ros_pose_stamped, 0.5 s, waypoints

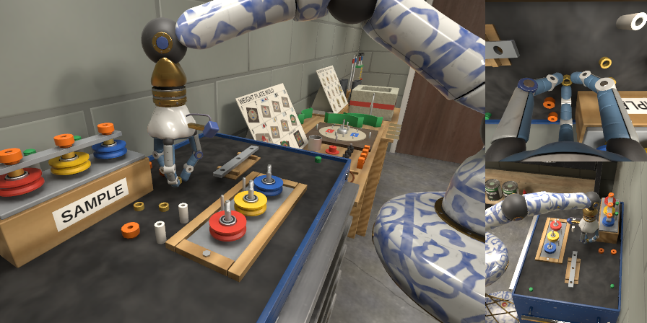R 601 194 34, 1 0 -100, 50 87 0, 14, tips 0 -14 147, 14 8 146, -12 7 147. Base. Camera 234 568 295, 45 -79 -41, -87 -50 1
pose: {position: {x: 0.6005, y: 0.1943, z: 0.0341}, orientation: {x: 0.257, y: 0.966, z: 0.000, w: 0.003}}
gripper: {position: 0.0140}
thumb: {thumb_x: 0.0000, thumb_y: -0.0140, thumb_z: 0.1466}
index: {index_x: 0.0143, index_y: 0.0084, index_z: 0.1465}
middle: {middle_x: -0.0123, middle_y: 0.0074, middle_z: 0.1467}
base: {forward: 0.0000, left: 0.0000, turn_left: 0.000}

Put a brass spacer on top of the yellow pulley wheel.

pose: {position: {x: 0.4657, y: 0.1935, z: 0.0907}, orientation: {x: 0.257, y: 0.966, z: -0.001, w: 0.002}}
gripper: {position: 0.0000}
thumb: {thumb_x: 0.0000, thumb_y: -0.0102, thumb_z: 0.1454}
index: {index_x: 0.0105, index_y: 0.0065, index_z: 0.1449}
middle: {middle_x: -0.0080, middle_y: 0.0046, middle_z: 0.1444}
base: {forward: 0.0000, left: 0.0002, turn_left: 0.000}
